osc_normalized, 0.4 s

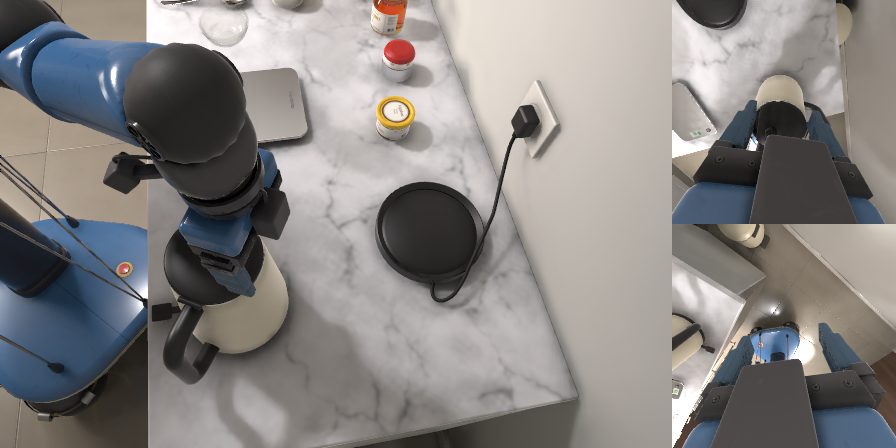R 682 -216 1144, 0 0 -100, 0 -100 0, 94. L 690 187 1176, 9 3 -100, 29 -96 0, 75. Camera 861 63 1645, -23 38 -90, 82 57 3

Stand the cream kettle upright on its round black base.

[0.000, 0.000, 0.000, 0.000, 0.000, 0.000, -1.00, -0.010, -0.236, 0.071, 0.000, -0.129, 0.421, -0.33]
